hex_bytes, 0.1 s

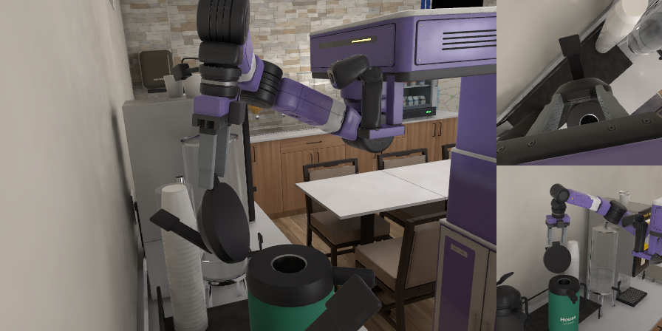R -76 188 641, -16 99 4, 24 0 97, 60. Camera 1650, -2 26 96, 100 7 0

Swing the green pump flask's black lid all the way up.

7C67FC7D0800800800467
